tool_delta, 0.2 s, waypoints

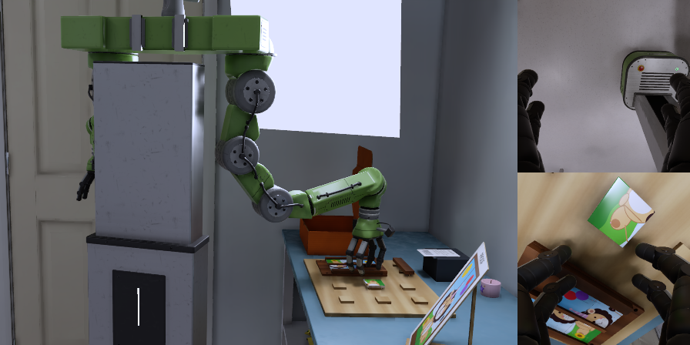R 332 501 1576, -1 100 0, -74 -1 -67, 63, tips 18 -39 147, 18 40 147, -18 39 147, -18 -39 147. L -535 373 1864, 0 100 0, 97 0 -23, 126, tips 18 74 147, 18 -74 147, -18 -74 147, -18 74 147. Base. Camera 560, 0 14 99, 100 -3 0

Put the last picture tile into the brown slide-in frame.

R536495499500501449499t500500500i500500500m500500500r500500500 L500500500 B500500500
